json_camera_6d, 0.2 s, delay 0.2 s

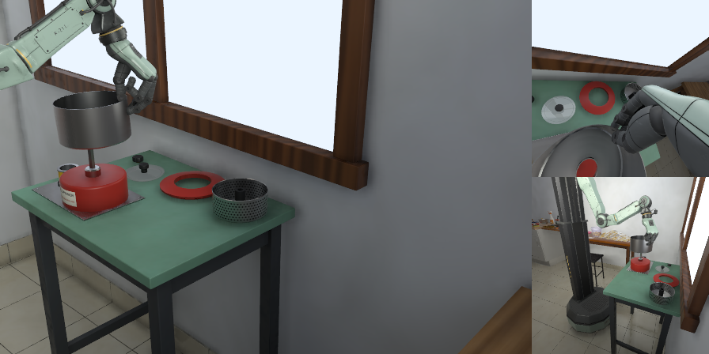R -337 -175 1440, -31 88 36, 95 25 19, 0, tips 19 44 148, 31 61 150, 7 61 149, -13 52 67. Base. Camera 665, 1 -92 -39
{"arm": {"position": [-0.337, -0.175, 1.440], "rotation": [-0.078, -0.397, 0.914, 0.949, 0.251, 0.190], "gripper": 0.000, "thumb": [0.019, 0.044, 0.148], "index": [0.031, 0.061, 0.150], "middle": [0.007, 0.061, 0.149], "ring": [-0.013, 0.052, 0.067]}, "base": [0.000, 0.000, 0.000]}

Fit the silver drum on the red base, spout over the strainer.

{"arm": {"position": [-0.356, -0.175, 1.447], "rotation": [0.057, -0.389, 0.920, 0.945, 0.318, 0.076], "gripper": 0.000, "thumb": [0.022, 0.066, 0.139], "index": [0.027, 0.049, 0.145], "middle": [0.007, 0.050, 0.144], "ring": [-0.013, 0.052, 0.067]}, "base": [0.000, 0.000, 0.000]}
